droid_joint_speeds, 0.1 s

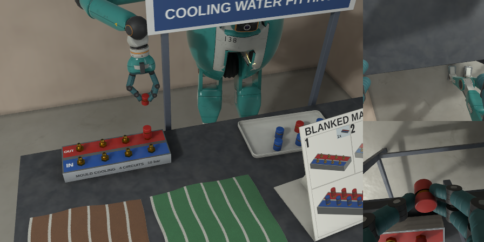R joints 30 89 -21 123 83 -80 -55, 382 -369 89, 19 3 -98, -14 99 1, 15, tips 0 -16 144, 12 15 146, -12 16 146. L joints 16 111 5 100 -69 91 -74, 372 485 265, 13 0 -99, 0 -100 0, 126, tips 0 75 145, 12 -74 147, -12 -74 147. Torso joints 480. Base. Camera 1458 -307 877, -77 4 -64, 6 100 -1

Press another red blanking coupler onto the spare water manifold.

[-0.03, 0.07, 0.07, -0.52, 0.18, 0.11, -0.56, 1.00, 0.000, 0.000, 0.000, 0.000, 0.000, 0.000, 0.000, 0.000, 0.000, 0.00, 0.00, 0.00, 0.00, 0.00, 0.00, 0.00, 0.00, 0.000, 0.000, 0.000, 0.000, 0.000, 0.000, 0.000, 0.000, 0.000, 0.000, 0.000, 0.000, 0.00]
